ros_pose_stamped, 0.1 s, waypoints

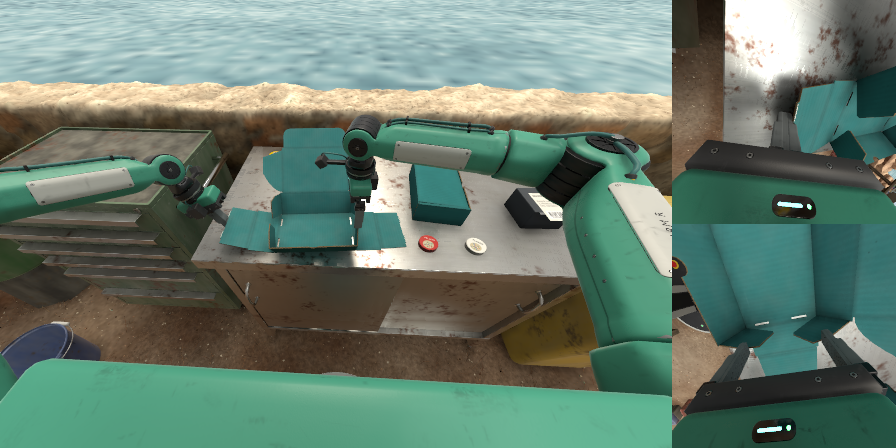R 579 -28 993, 2 0 -100, 100 8 2, 107. L 557 350 929, 3 -38 -92, 5 -92 39, 0. Base. Head 3 49. Camera 134 6 1435, 65 3 -76, 5 -100 0
right_pose: {position: {x: 0.5789, y: -0.0284, z: 0.9933}, orientation: {x: 0.677, y: 0.736, z: 0.005, w: 0.007}}
right_gripper: {position: 0.1068}
left_pose: {position: {x: 0.5573, y: 0.3504, z: 0.9294}, orientation: {x: 0.980, y: 0.028, z: 0.007, w: 0.196}}
left_gripper: {position: 0.0000}
base: {forward: 0.0000, left: 0.0000, turn_left: 0.000}
head: {pan: 0.051, tilt: 0.851}

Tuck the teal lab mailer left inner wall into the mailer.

right_pose: {position: {x: 0.5729, y: -0.0288, z: 0.9853}, orientation: {x: 0.677, y: 0.736, z: 0.005, w: 0.007}}
right_gripper: {position: 0.0838}
left_pose: {position: {x: 0.5553, y: 0.3503, z: 0.9294}, orientation: {x: 0.980, y: 0.032, z: 0.008, w: 0.197}}
base: {forward: 0.0000, left: -0.0002, turn_left: 0.000}
head: {pan: 0.055, tilt: 0.849}
